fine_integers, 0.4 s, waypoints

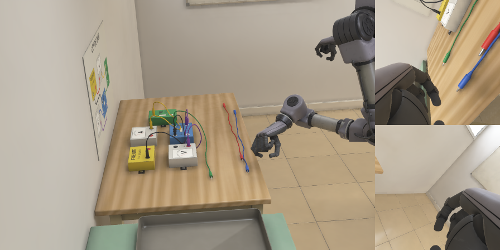R 468 -341 209, 21 -9 -97, 96 -15 22, 10, tips 16 28 109, 22 64 110, 5 43 74, -11 40 66, -27 37 60. L 244 393 60, -33 43 -84, -60 -78 -17, 10, tips 15 -29 109, 22 -64 110, 5 -44 74, -11 -40 66, -27 -38 60. Base. Camera -687 1611 918, 67 -61 -42, -69 -72 -6
46818,-34119,20855,22372,19017,1507,1024,1553,2839,10872,2241,6391,10985,500,4334,7428,-1130,4002,6589,-2699,3734,5950,24383,39320,5951,-26092,8169,6593,1036,1507,-2854,10860,2242,-6398,10977,500,-4383,7400,-1129,-3995,6618,-2702,-3751,5958,0,0,0

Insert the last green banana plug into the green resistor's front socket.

46813,-34124,20847,22372,19018,1504,1018,1541,2784,10867,2250,6385,10989,500,4308,7384,-1165,3998,6599,-2731,3751,5920,24385,39306,5902,-26123,8138,6575,1067,1517,-2794,10858,2251,-6392,10981,500,-4394,7392,-1164,-3983,6537,-2724,-3760,5925,1512,1699,0
